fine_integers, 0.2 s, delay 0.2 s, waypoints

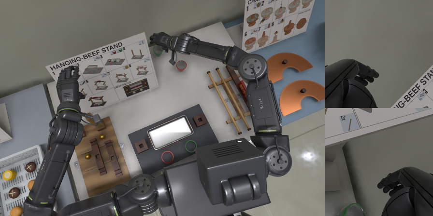R 697 10 110, 31 3 -95, 66 72 24, 73, tips 13 -3 105, 18 82 106, 4 83 105, -10 84 102, -23 80 90. L 469 341 369, 60 -6 -80, -80 7 -60, 81, tips 13 10 103, 18 -89 104, 3 -89 105, -11 -90 102, -24 -88 86. Base. Camera 121 143 1047, 27 -7 -96, -25 -97 0
69714,971,11026,10656,26416,2063,7340,1250,-345,10473,1766,8228,10566,364,8283,10525,-1040,8354,10226,-2257,8015,8966,46921,34070,36880,-17816,19430,-6509,8060,1267,1031,10331,1773,-8901,10427,334,-8949,10526,-1053,-9013,10209,-2362,-8787,8575,0,0,0

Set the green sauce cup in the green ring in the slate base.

72085,984,4405,10652,26421,2058,7355,1263,-372,10465,1760,8222,10569,365,8306,10523,-1044,8334,10229,-2319,8252,8815,46939,34064,36871,-17859,19463,-6532,8060,1263,1028,10332,1775,-8898,10428,332,-8947,10526,-1057,-9014,10208,-2364,-8786,8575,1,0,0
